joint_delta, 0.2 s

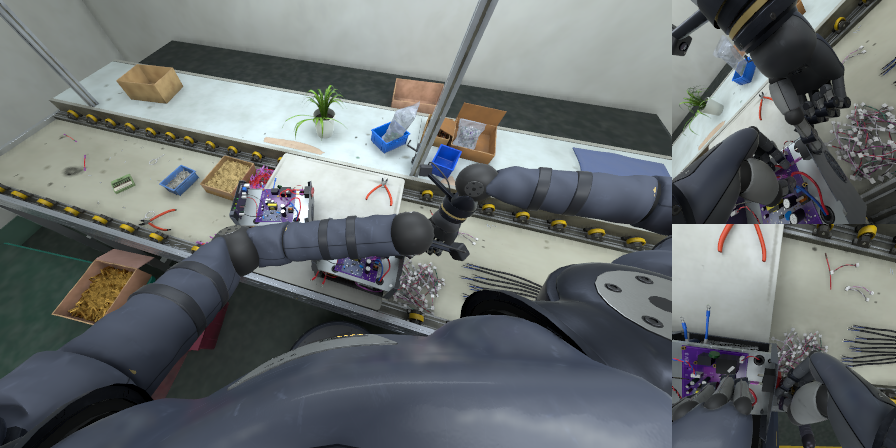R joints 62 82 -90 126 91 -67 101, 290 -251 200, -43 72 -54, 24 -49 -84, 0, tips 12 44 122, 19 53 126, 6 44 68, -10 42 60, -21 40 55. L joints 53 -14 -88 97 27 -103 69, 315 -192 195, -12 20 -97, -87 45 20, 4, tips 15 -33 124, 15 -61 126, 7 -44 74, -10 -40 66, -22 -39 59. Torso joints 760. Base. Head -13 60. Camera 115 -16 730, 49 -11 -86, -23 -97 0

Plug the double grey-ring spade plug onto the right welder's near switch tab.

Rt502501500i500499500m500500500r500500500l500500499 L515506485504516512517500t500500500i500500500m500500499r500500500l500500500
